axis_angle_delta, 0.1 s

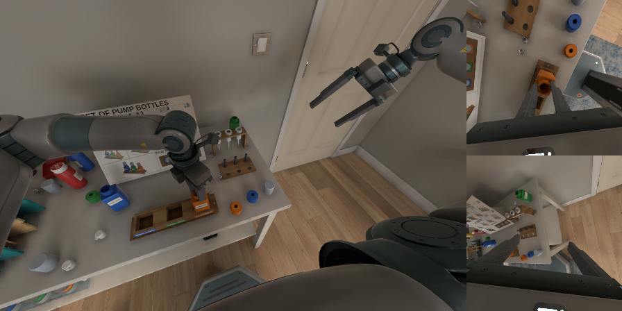R 495 -493 1080, 31 44 -84, -31 -79 -53, 128. L 433 -1 916, 0 0 -100, -88 -47 0, 33. Base. Camera 152 -29 1383, 64 -22 -74, -32 -95 0

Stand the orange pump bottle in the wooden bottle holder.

right position: 3.5 3.0 -0.4; rotation: 0.87 -0.24 0.43 4.4
left position: 0.0 0.0 -0.1; rotation: 0.27 0.96 0.11 0.1; gripper: 2.8
base: 0.0 0.0 0.0
